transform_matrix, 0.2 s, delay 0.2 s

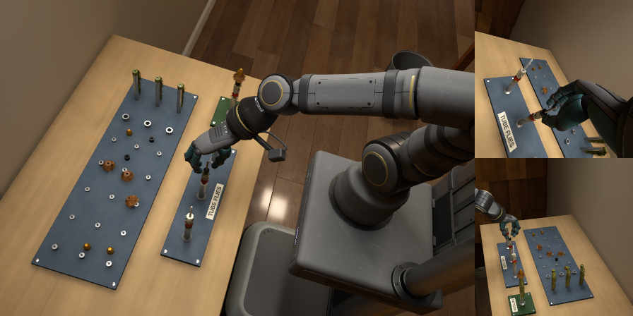R 399 80 137, 0 0 -100, 90 43 0, 18, tips 12 24 104, 20 55 106, 5 54 105. Base. Camera 345 479 802, 0 -55 -84, -95 -25 16
matrix: -0.427 0.904 0.003 0.399 0.904 0.427 0.004 0.080 0.002 0.005 -1.000 0.137; gripper: 0.018; thumb: 0.012 0.024 0.104; index: 0.020 0.055 0.106; middle: 0.005 0.054 0.105
base: 0.000 0.000 0.000

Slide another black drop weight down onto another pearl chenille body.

matrix: -0.428 0.904 -0.004 0.443 0.904 0.428 0.000 0.050 0.002 -0.004 -1.000 0.155; gripper: 0.019; thumb: 0.012 0.023 0.104; middle: 0.005 0.056 0.105
base: 0.000 0.000 -0.001
